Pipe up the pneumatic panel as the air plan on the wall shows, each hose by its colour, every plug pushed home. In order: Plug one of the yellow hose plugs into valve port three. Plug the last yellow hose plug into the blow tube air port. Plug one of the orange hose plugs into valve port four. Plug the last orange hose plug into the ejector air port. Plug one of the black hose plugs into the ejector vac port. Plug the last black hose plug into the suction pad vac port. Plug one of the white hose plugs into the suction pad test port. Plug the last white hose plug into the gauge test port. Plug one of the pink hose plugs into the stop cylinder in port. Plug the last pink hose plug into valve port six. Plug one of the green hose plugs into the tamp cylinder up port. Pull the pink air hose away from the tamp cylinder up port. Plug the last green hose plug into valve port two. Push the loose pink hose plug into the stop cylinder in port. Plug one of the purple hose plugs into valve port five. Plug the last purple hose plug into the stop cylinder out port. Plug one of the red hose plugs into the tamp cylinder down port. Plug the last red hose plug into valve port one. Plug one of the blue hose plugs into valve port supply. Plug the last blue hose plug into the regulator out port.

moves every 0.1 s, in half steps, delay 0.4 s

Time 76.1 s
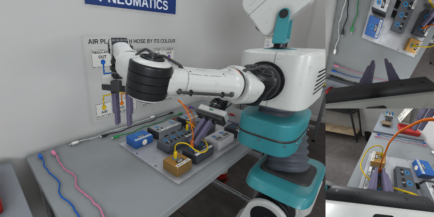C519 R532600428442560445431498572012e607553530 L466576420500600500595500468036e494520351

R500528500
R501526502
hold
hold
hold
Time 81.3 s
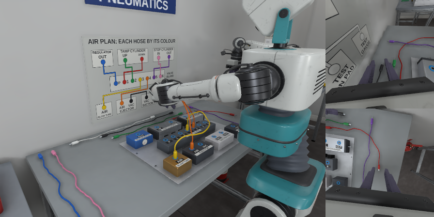C519 R613575559498600503578500563035e687523537 L517606558534560572591499458036e508550437

hold
R500500500
hold
hold
hold
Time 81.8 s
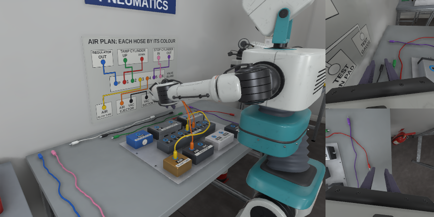C519 R624576567500600500587500549035e690525535 L517606558534561572591499458036e508550437

L502518499501500502500
L502534499503500500500
L502536499
L502528499
L500520500
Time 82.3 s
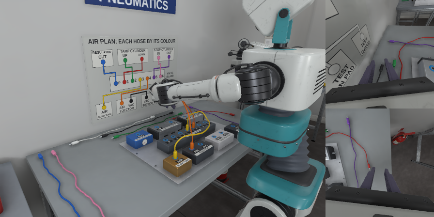C519 R624576567500600500587500550035e690525535 L517607558534560572591500458036e508551437

L500512503
L500508500
hold
hold
L500500500500500500464
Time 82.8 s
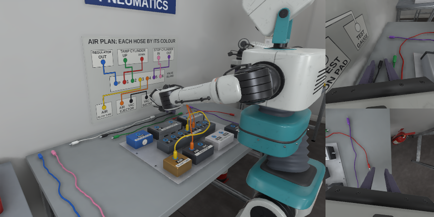C519 R624576567500600500587500550035e690525535 L517614558534560573591500458036e511556438

hold
hold
hold
hold
hold
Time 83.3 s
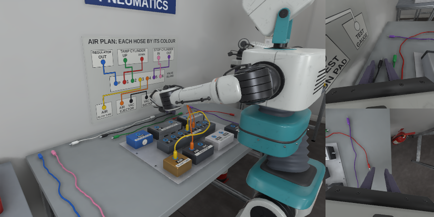C519 R624576567500600500587500550035e690525535 L517615558534560573591500458024e511556438

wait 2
L502474496497500502500
L509446488494502505500
L518428474488504507500
L529424458480506507500e461404482
L533422448474506509500e472392486
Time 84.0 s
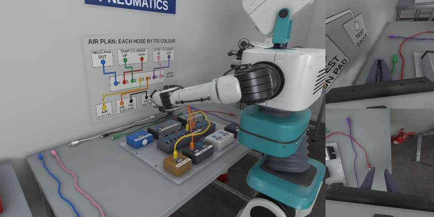C519 R624576567500600500587500550035e690525535 L517614558534560573591500458012e510554437

L535422444471506512500
L537424440471506514500
L536426438471506514500
L536426435470504513500
L537428432470504513500
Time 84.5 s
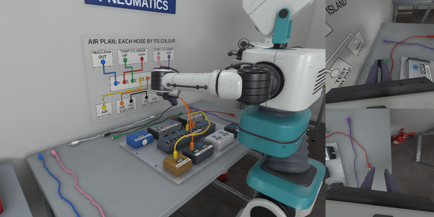C519 R624576567500600500587500550035e690525535 L524594548531573561589500455012e501529432

L534430429469504516500
L534430425469504516500
L533434420468504514500
L529438416468502514500
L523446408469500516500
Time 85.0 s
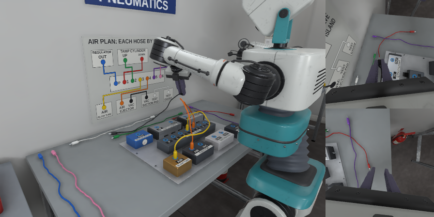C519 R624576567500600500587500550035e690525535 L534574530521590538588500452012e505506431

L520452400468500517500
L514466395466500515500e525452484
L506480391465500514500
L499496388466502515500
L495512389466504515500
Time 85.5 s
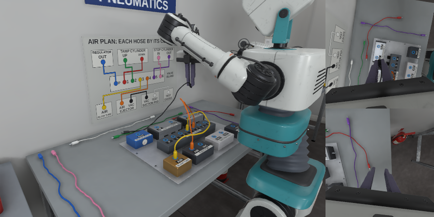C519 R624576567500600500587500550035e690525535 L540558509508599514587500451012e510493429

L493530393466508515500
L492544399469512516500
L493554408472514516500
L498562414474516515500e504506512
L504568422475520514500e511510524
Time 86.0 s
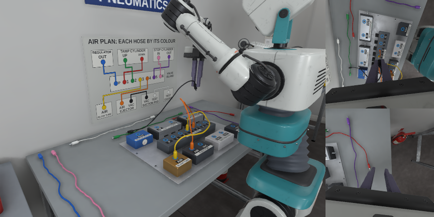C519 R624576567500600500587500550035e690525535 L541556476491598482587498450012e513483422

L507572430478522514500e515516536
L509576436481522514500
L508578441484524515500
L508578451487522512500
L510574463490516510500
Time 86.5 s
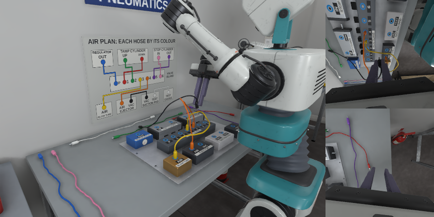C519 R624576567500600500587500550035e690525535 L540573452472588461578497437012e514486426

L507558480494508505500
L502538493498504501500
L500520500
L500510500
hold
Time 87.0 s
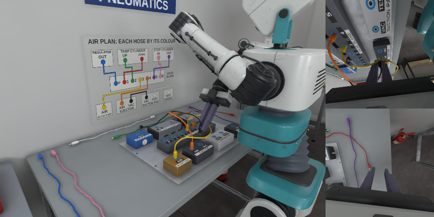C519 R624576567500600500587500550035e690525535 L542594439454577457565497424012e522496441

hold
hold
hold
hold
hold
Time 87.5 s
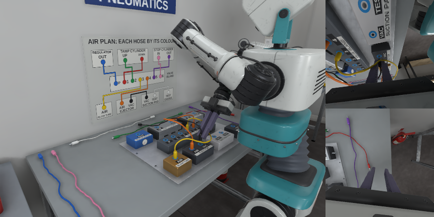C519 R624576567500600500587500550035e690525535 L542598438453577457565497424012e522498443

hold
L502502499498500507500
L502502499496500511500
L502504499
L500506500
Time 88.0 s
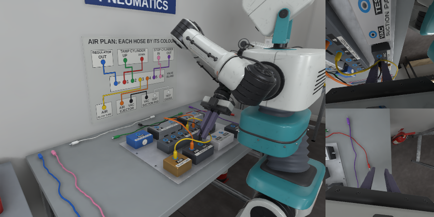C519 R624576567500600500587500550035e690525535 L542598438453577457565497424012e522498443

L499508498500500500500
L500510500
L500510500
L500510500
hold
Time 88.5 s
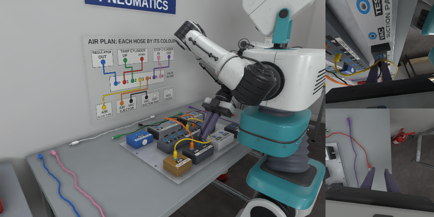C519 R624576567500600500587500550035e690525535 L542599438450574456565498424012e525499446

L499506498
hold
hold
L499512498
L499522498
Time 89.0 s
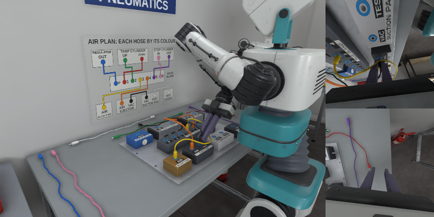C519 R624576567500600500587500550035e690525535 L542601438449574456565499424012e525501447

L499526498
L499530498e492524506
L499524498e484526502
L500524500e482526499
L500524500
hold
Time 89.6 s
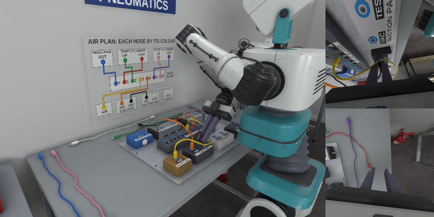C519 R624576567500600500587500550035e690525535 L542603438448572455565499424012e526504448

hold
L500514500
L500506500
L500500500
L500498500502500496515
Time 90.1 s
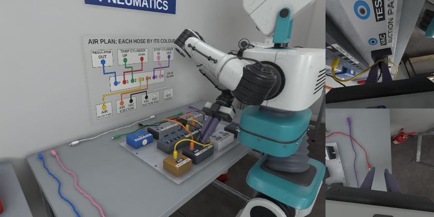C519 R624576567500600500587500550035e690525535 L542604438447571454565499424012e525506449

L500496500
hold
hold
hold
hold
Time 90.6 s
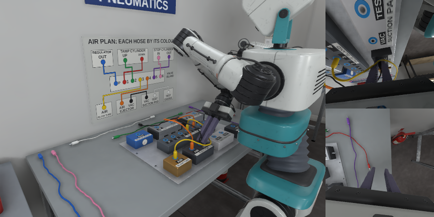C519 R624576567500600500587500550035e690525535 L542604438450574456565498424012e523505447

hold
hold
hold
hold
L502502499
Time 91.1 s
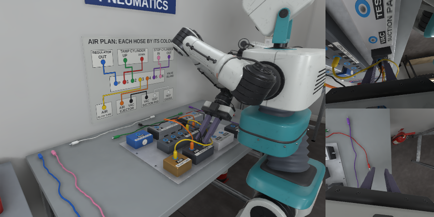C519 R624576567500600500587500550035e690525535 L542603438450574456565498424027e523504447

hold
hold
hold
L514478512
L526456525502496499500
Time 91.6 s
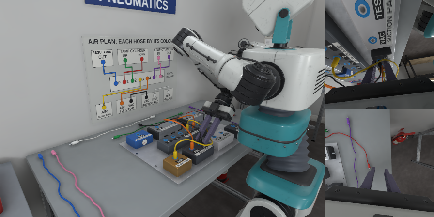C519 R624576567500600500587500550035e690525535 L542603438450574456565498424027e523505447

L524446529510490490500
L515444526517484482500
L504448522519480478500
L497454522520478477509
L489458526523478480500
L483460528521478482500
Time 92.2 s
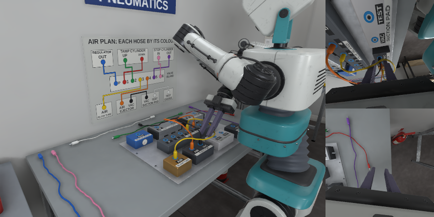C519 R624576567500600500587500550035e690525535 L547594443456579457569499427027e520497441

L476460535522476483500
L468462544524476485500
L458464551522476486500
L449468558520476487500e474504449
L441474564522474489500e479508458
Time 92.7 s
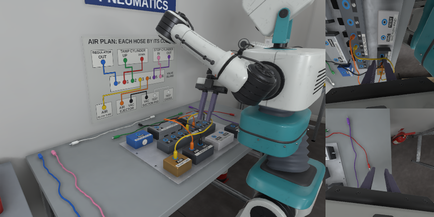C519 R624576567500600500587500550035e690525535 L544581450481593469582497443033e505492421

L434482572526474491500e480514467
L428492577524474492500e480520477
L423500578525474494500e483524488
L422510576526474495500e484526489
L422516573525474496500e485528494
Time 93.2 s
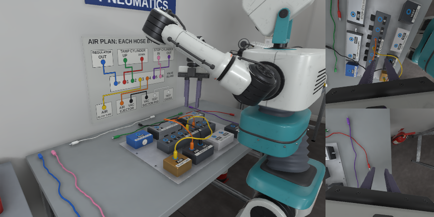C519 R624576567500600500587500550035e690525535 L531572466500599488593496464036e497494407

L423524568525472496500e485530494
L425532564526472498500
L426538555526472501500
L429542548527472502500
L432548543525472504500
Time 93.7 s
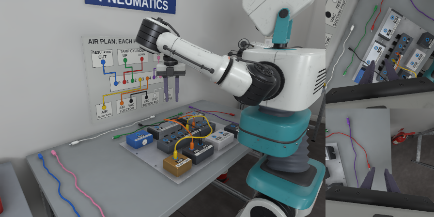C519 R624576567500600500587500550035e690525535 L509574487506599512599495488036e493502405

L432552539525472504500
L434556535526472505500
L437560530525472506500
L442564526523474508500e494528499
L450566523520478507500e496528505
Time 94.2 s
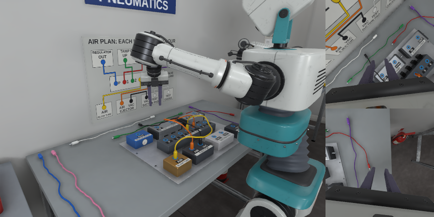C519 R624576567500600500587500550035e690525535 L489585501499594535599496514036e489512403

L468554514514486505500e498522511
L488538507507492502500e500514510
L500522503e500508507
L503512500e500506503
hold
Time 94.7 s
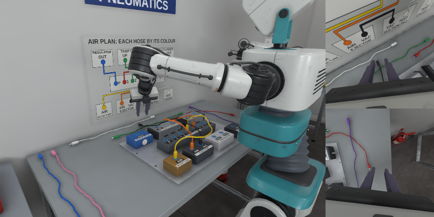C519 R624576567500600500587500550035e690525535 L472602508484584551593496536036e488520403

L500500500
hold
hold
L500506500500494503500
L499514498500488503500
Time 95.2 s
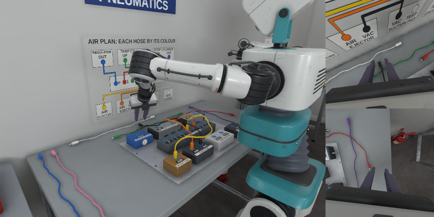C519 R624576567500600500587500550035e690525535 L472606509482583553593496538036e488521404

L502520499500488503500
L502524499500488503500
L502526499
L500526500
L500520500500498500500
L500514500
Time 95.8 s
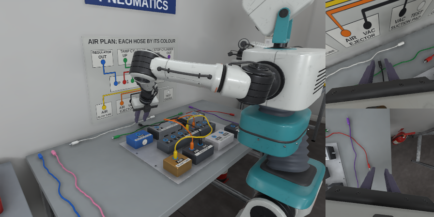C519 R624576567500600500587500550035e690525535 L472610508476583550589498546036e488522406

hold
hold
L500500500500500500464
hold
hold
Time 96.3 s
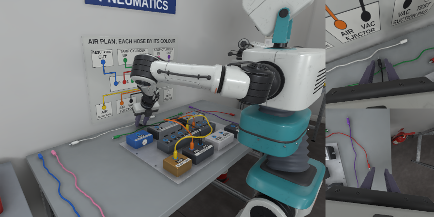C519 R624576567500600500587500550035e690525535 L472615508475583550588498548036e488524408

hold
hold
hold
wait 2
L503474498497502500500
L510448493493502498500
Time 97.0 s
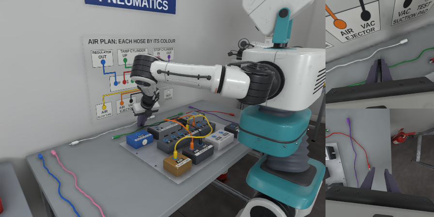C519 R624576567500600500587500550035e690525535 L472615508475583550588498548013e489525408

L524432479484502492500e505450494
L540426467475502486500e509444496
L554428462471504484500e511450502
L560436460468506484500
L564442459467506482500
L570444460467506482500
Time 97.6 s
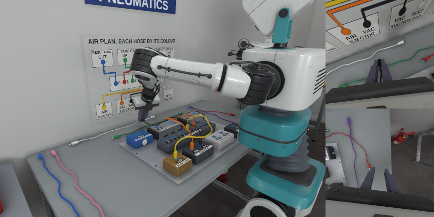C519 R624576567500600500587500550035e690525535 L475603505479588543588499547013e489515406

L576448461466506485500
L584452462466506485500
L591458462466508485500
L596466461468508487500
L598474461466508488500e532480546
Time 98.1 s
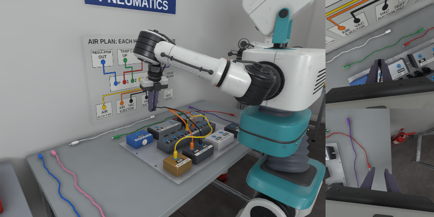C519 R624576567500600500587500550035e690525535 L493586494494598516591498542013e494505410

L600482463466508488500e533486550
L598494461466508488500e530498550
L596502458466508488500
L590510457466508488500
L585516456467508490500
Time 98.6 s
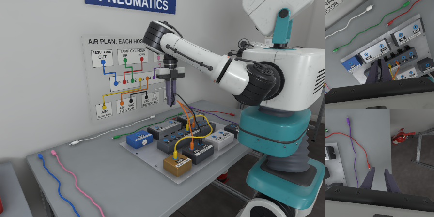C519 R624576567500600500587500550035e690525535 L519576483506599485593500536013e501499421

L577524452467508490500
L570530450467506490500
L562536449467504490500
L553542448468506491500
L543554450470504493500e520548533
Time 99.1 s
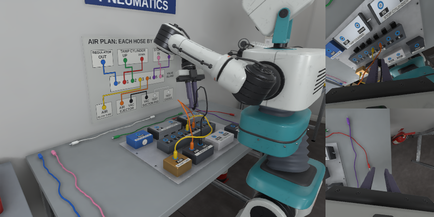C519 R624576567500600500587500550035e690525535 L544579471513588454596501528013e509504435

L532558459475502494500e515552526
L518550477488502497500e506544515
L505536494e503526508
L500520500e502508503
L500510500
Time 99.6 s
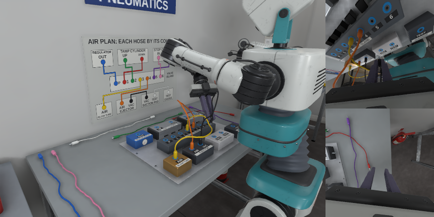C519 R624576567500600500587500550035e690525535 L559591457517569430597501523013e514518444

hold
hold
hold
hold
hold
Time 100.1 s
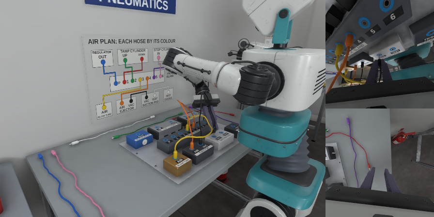C519 R624576567500600500587500550035e690525535 L560598455517567427597500523013e514521446

L498498501
hold
hold
hold
hold
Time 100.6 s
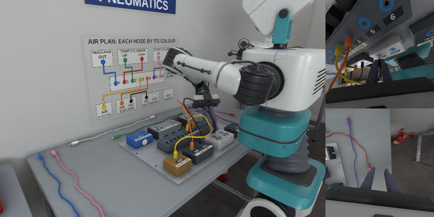C519 R624576567500600500587500550035e690525535 L560598455517567427597500523013e514521446

hold
hold
hold
L503502498
L504504495
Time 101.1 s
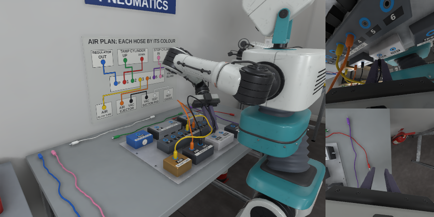C519 R624576567500600500587500550035e690525535 L560598455517567427597500523013e514521445

L502506496
L502506499
L500508500
L500510500
L500510500
L500508500
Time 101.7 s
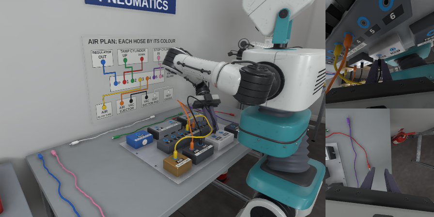C519 R624576567500600500587500550035e690525535 L561599455517567427597500523013e514522446

hold
hold
hold
hold
hold
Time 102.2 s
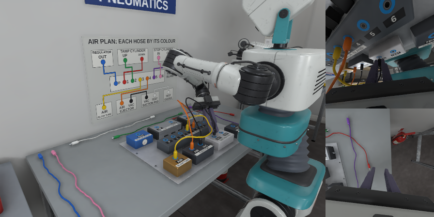C519 R624576567500600500587500550035e690525535 L561601455517567427597500523013e514523446

hold
L500514497
L500522497
L500526497
L500530497
L500526497
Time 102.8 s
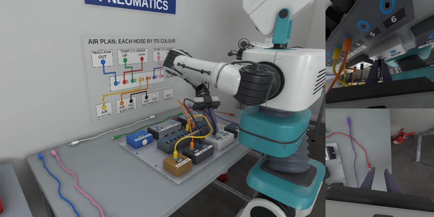C519 R624576567500600500587500550035e690525535 L561601455517567427597500523013e514523446

L500526500
hold
hold
hold
hold
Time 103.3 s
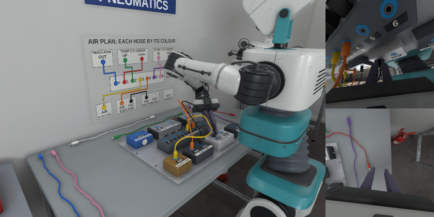C519 R624576566500600500587500550035e690525535 L561603455517565426597500522013e516526447

L499516498
L499508498
L500502500
L500498500503500500514
hold
hold
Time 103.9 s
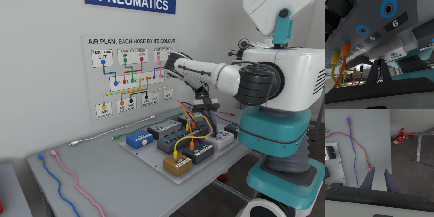C519 R624576567500600500587500550035e690525535 L561603455517566426597500523013e515525446

hold
hold
L500498500
hold
hold
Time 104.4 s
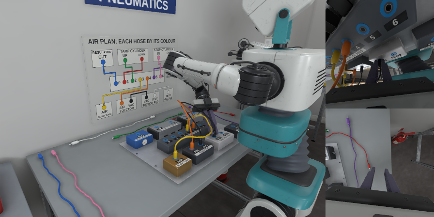C519 R624576567500600500587500550035e690525535 L561603455517567427597500523026e515525446

hold
L496482521
L487464542504500502500
L479452558515502504500
L472450563526506505509
L468454561533508508500
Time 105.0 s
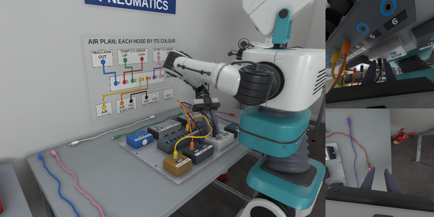C519 R624576567500600500587500550035e690525535 L560602455517566427597500523027e515524447

L468460557535510506500
L465466556534510505500
L462470556534510505500
L459476556535510506500e489462476
L456478555535510504500e485468474
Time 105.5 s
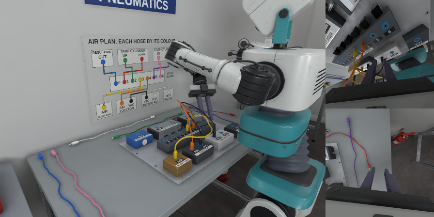C519 R624576567500600500587500550035e690525535 L554589471510581443598500518027e516512444

L450482557534512502500e481478472
L444488562534514502500
L441496564534514502500
L436500568534514502500
L430508570534514499500
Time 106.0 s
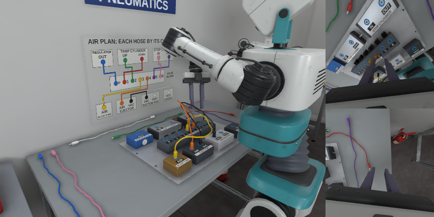C519 R624576567500600500587500550035e690525535 L542582487502596472600500508036e512503437

L427516572534514499500
L425522574533512498500
L425526574535512496500
L425530574535512496500
L428532571536510495500
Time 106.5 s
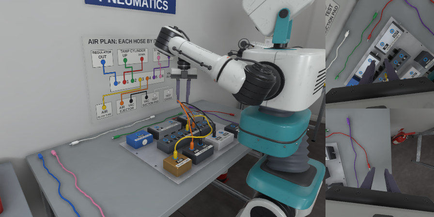C519 R624576567500600500587500550035e690525535 L524582506500600503600500494036e505506431

L435532564536508495500e478550484
L442530556535508494500e481550482
L452528549537506492500
L460524540537504492500
L466520531537504492500
